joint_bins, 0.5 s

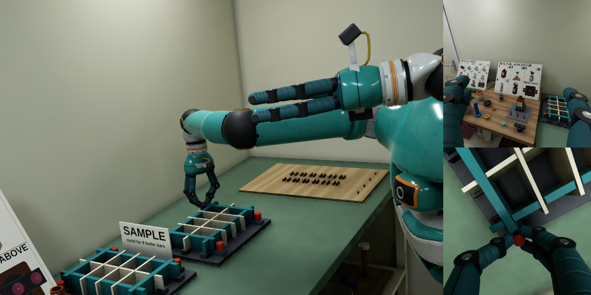R joints 115 27 111 86 88 86 78, 443 -569 859, 1 2 -100, 97 23 1, 5, tips 0 -12 144, 12 10 146, -12 11 146. L joints 73 76 2 133 -119 64 -50, 512 169 1260, 86 -50 -7, -51 -86 -8, 126, tips 0 75 145, 12 -74 147, -12 -74 147. Torso joints 402. Base. Camera 789 851 1394, -27 -93 -25, -94 31 -11

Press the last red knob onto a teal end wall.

125 127 131 128 131 126 128 0 128 128 128 128 128 128 128 128 128 128 128 128 128 128 128 128 255 128 128 128 128 128 128 128 128 128 128 128 128 128
